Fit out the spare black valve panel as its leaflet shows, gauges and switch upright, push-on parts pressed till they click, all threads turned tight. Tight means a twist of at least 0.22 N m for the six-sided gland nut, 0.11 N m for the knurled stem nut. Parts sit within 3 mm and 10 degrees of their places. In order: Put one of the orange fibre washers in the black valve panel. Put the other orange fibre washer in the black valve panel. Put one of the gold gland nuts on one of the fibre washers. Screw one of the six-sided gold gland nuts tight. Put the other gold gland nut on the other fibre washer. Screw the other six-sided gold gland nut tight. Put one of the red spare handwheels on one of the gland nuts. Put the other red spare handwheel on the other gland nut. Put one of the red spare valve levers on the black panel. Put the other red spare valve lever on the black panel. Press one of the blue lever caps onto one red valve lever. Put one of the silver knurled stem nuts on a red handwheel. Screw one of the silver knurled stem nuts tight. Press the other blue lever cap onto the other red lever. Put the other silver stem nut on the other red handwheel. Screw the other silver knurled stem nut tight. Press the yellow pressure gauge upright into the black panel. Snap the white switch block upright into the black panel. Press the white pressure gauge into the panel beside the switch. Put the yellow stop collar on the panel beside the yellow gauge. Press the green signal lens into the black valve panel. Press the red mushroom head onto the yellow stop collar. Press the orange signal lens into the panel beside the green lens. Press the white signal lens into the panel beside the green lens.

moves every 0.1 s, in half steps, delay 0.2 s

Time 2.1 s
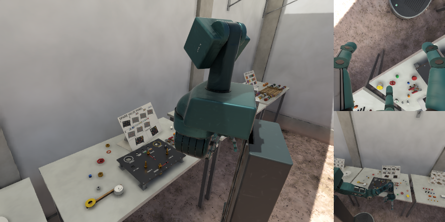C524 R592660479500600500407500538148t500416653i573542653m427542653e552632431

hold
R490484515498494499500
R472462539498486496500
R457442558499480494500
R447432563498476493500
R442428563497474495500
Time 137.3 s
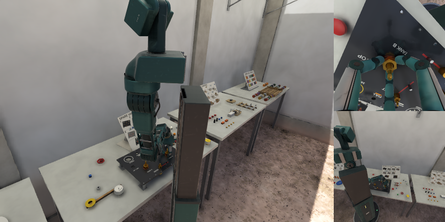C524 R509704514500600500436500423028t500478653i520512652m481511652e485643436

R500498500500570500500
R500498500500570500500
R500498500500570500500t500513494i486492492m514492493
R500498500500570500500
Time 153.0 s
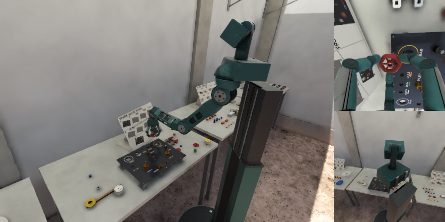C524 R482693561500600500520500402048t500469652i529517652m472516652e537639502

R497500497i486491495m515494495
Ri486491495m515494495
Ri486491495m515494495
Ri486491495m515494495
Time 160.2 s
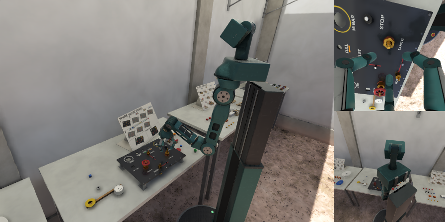C524 R510687511499600500538500407065t500459652i536521653m465520653e573657472

R577504570501536498500
R577506570501538498500
R579506571501538498500
R579504571501536498500
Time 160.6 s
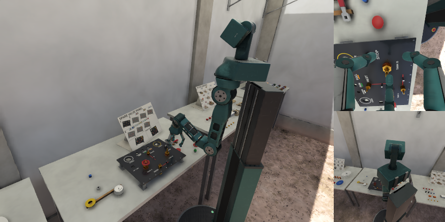C524 R527688526499600499512499401065t500459652i536521653m465520653e576657471

R580504572501536498500
R579504574501536498500
R581504575501536498500
R581506575503534497500
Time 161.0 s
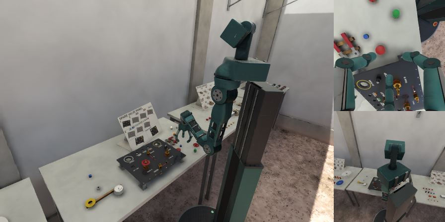C524 R542689540499600499488499401065t500459652i536521653m465520653e575657473

R581510575503530497500
R577524573501528498500
R573542566501524498500
R557564553501518498500
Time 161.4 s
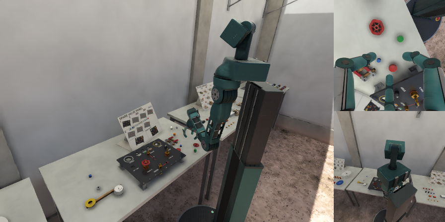C524 R559690555499600500464499407065t500459652i536521653m465520653e574656481

R540578539501512498500
R520574522
R508558509504502498500
R500530503
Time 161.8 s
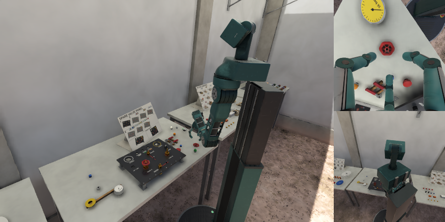C524 R572703566499600499451499413065t500459652i536521653m465520653e575655487

hold
R499500502500500500500
hold
hold
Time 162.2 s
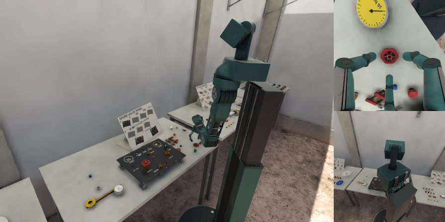C524 R573710568500600500450500413065t500459652i536521653m465520653e575655487

R498510499
R498522499
R498530499500502500500
R498530499
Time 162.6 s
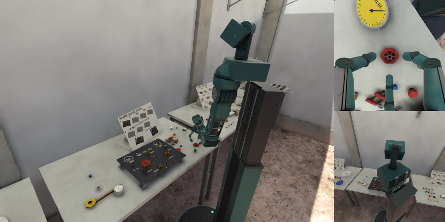C524 R573712568500600500450500413065t500459652i536521653m465520653e575655487

R500528500
R500524500
R500518500
R500512500
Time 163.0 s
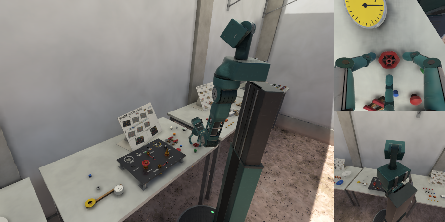C524 R572718568500600500449500414065t500459652i536521653m465520653e575655488

R500506500
hold
hold
Rt500502500i497498500m503499500
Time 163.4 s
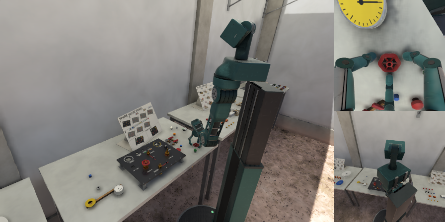C524 R572720568500600500449500414065t500459652i536521653m465520653e575655488

Rt500505500i495497500m504497500
hold
Rt500505500i495497500m505497500
Rt500505500i495497500m504497500
Rm504497500
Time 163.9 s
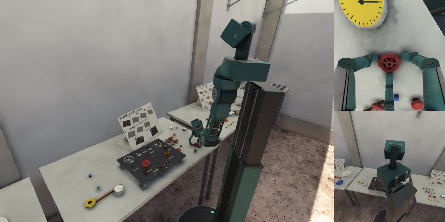C524 R572720568500600500449500414057t500464652i533519653m468518653e575655488

Rt500505500i496497500m504497500
Rt500502499i497498499m503498499
Rt500506498i491495497m508495497
Rt500510497i486492495m514492495
Rt500511497i486492495m514492495
Ri486492495
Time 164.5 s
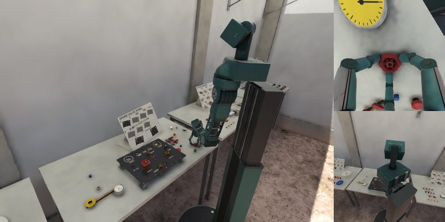C524 R572720568500600500449500414049t500468652i529517652m472516652e575655488

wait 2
R494476495500498500500
R485450487500494500500
R463440469500482500500
R440444450500470500500
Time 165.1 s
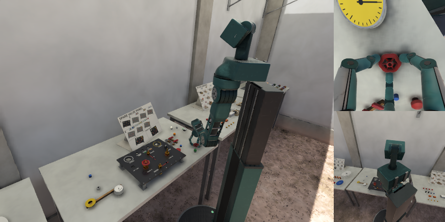C524 R572717567500600500450500413048t500468652i529517652m472516652e575655486

R426452438500462500500
R422460435500458500500
R420464433500456500500
R419466435499454502500
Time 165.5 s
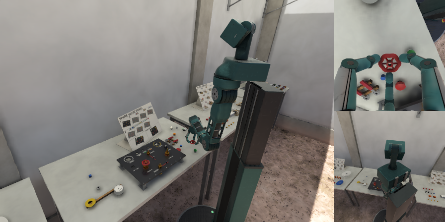C524 R559706556500600501471501404048t500468652i529517652m472516652e575657476

R422466435497454500500
R420466433497452500500
R419466435499450502500
R419466435499450502500
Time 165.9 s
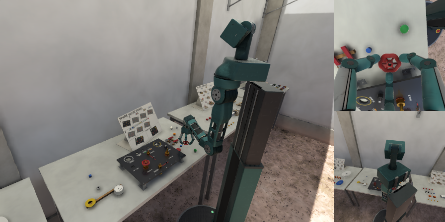C524 R542698542501600501504501400048t500468652i529517652m472516652e577657470

R419466435499450502500
R417466434499448502500
R419470435497450500500
R422478437497452500500
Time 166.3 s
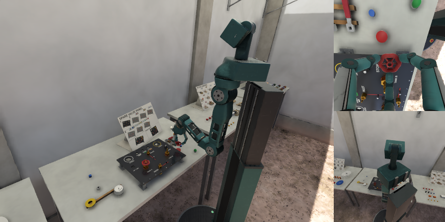C524 R526691528501600501540501408048t500468652i529517652m472516652e577657470

R436494449497460503500
R456508463499472502500
R475510479499486502500
hold
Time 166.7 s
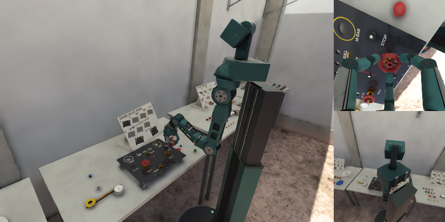C524 R511688516500600501566500425048t500468652i529517652m472516652e574657471

hold
hold
R498502499
R497506497
